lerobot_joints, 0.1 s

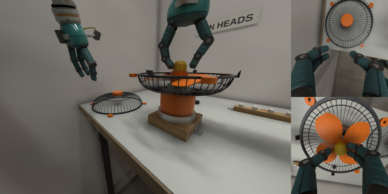R joints 125 42 -75 91 106 -94 1, 475 2 180, 0 0 -100, 22 98 0, 38, tips 0 -28 145, 12 27 147, -12 27 147. L joints 93 94 -55 122 -93 85 -61, 485 318 146, 30 6 -95, -38 -90 -18, 53, tips 0 35 145, 12 -35 147, -12 -34 146. Torso joints 407. Base. Head 15 16. Camera 189 24 163, 93 25 -27, 26 -97 0
{"right_j1.pos": 124.9, "right_j2.pos": 41.5, "right_j3.pos": -75.1, "right_j4.pos": 91.4, "right_j5.pos": 105.9, "right_j6.pos": -93.9, "right_j7.pos": 0.7, "right_grip.pos": 30, "right_thumb_x.pos": 0.0, "right_thumb_y.pos": -28.4, "right_thumb_z.pos": 145.5, "right_index_x.pos": 11.5, "right_index_y.pos": 27.1, "right_index_z.pos": 146.7, "right_middle_x.pos": -11.5, "right_middle_y.pos": 27.1, "right_middle_z.pos": 146.9, "left_j1.pos": 92.6, "left_j2.pos": 93.6, "left_j3.pos": -55.5, "left_j4.pos": 122.2, "left_j5.pos": -92.5, "left_j6.pos": 84.8, "left_j7.pos": -60.8, "left_grip.pos": 42, "left_thumb_x.pos": 0.0, "left_thumb_y.pos": 35.4, "left_thumb_z.pos": 145.2, "left_index_x.pos": 11.5, "left_index_y.pos": -35.0, "left_index_z.pos": 146.8, "left_middle_x.pos": -11.5, "left_middle_y.pos": -34.4, "left_middle_z.pos": 146.5, "t1.pos": 407.3, "forward.pos": 0.0, "left.pos": 0.0, "turn_left.pos": 0.0, "pan.pos": 15.0, "tilt.pos": 15.9}

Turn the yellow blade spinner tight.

{"right_j1.pos": 123.0, "right_j2.pos": 40.7, "right_j3.pos": -72.2, "right_j4.pos": 91.0, "right_j5.pos": 103.9, "right_j6.pos": -96.1, "right_j7.pos": -24.9, "right_grip.pos": 31, "right_thumb_x.pos": 0.0, "right_thumb_y.pos": -28.8, "right_thumb_z.pos": 145.4, "right_index_x.pos": 11.5, "right_index_y.pos": 26.8, "right_index_z.pos": 146.6, "right_middle_x.pos": -11.5, "right_middle_y.pos": 26.4, "right_middle_z.pos": 146.8, "left_j1.pos": 92.6, "left_j2.pos": 93.6, "left_j3.pos": -55.5, "left_j4.pos": 122.2, "left_j5.pos": -92.5, "left_j6.pos": 84.9, "left_j7.pos": -60.7, "left_grip.pos": 42, "left_thumb_x.pos": 0.0, "left_thumb_y.pos": 35.8, "left_thumb_z.pos": 145.3, "left_index_x.pos": 11.5, "left_index_y.pos": -35.6, "left_index_z.pos": 147.0, "left_middle_x.pos": -11.5, "left_middle_y.pos": -35.6, "left_middle_z.pos": 146.7, "t1.pos": 407.3, "forward.pos": -0.1, "left.pos": -0.1, "turn_left.pos": 0.0, "pan.pos": 15.0, "tilt.pos": 15.9}
